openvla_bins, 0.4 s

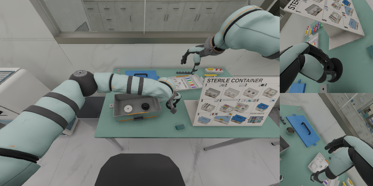R 219 -120 424, 0 62 78, -24 -76 61, 66, tips 13 0 104, 18 79 106, 3 79 105. L 180 62 521, 0 62 79, -85 42 -32, 22, tips 12 -21 104, 18 -55 105, 3 -56 105. Base. Head 0 44. Camera 579, 0 -62 -78

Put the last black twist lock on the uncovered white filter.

128 128 128 128 128 128 211 128 128 128 128 128 128 128 128 128 50 118 135 128 123 121 22 128 128 128 128 128 128 128 128 128 128 128 128 128 128
